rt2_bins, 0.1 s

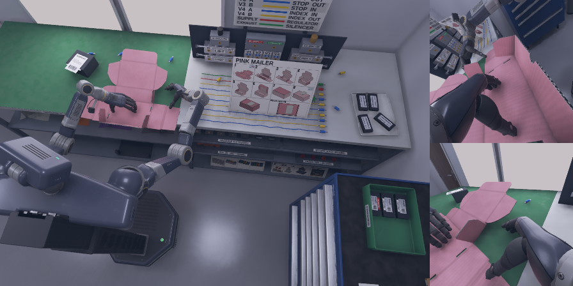R 641 -210 875, -20 70 -68, 94 33 6, 96, tips 15 -12 123, 21 106 124, 4 107 125, -12 107 121, -28 105 102. L 539 22 865, 2 -3 -100, -11 99 -3, 96, tips 15 13 122, 21 -106 124, 4 -106 125, -13 -107 121, -28 -105 102. Base. Camera -122 -560 2140, 38 5 -92, 11 -99 -1

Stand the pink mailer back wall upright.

0 129 133 128 128 128 130 0 128 128 128 128 128 128 128 128 128 128 128 128 128 128 128 128 128 128 128 128 128 18 128 128 128 128 128 128 128 128 128 128 128 128 128 128 128 128 128 128
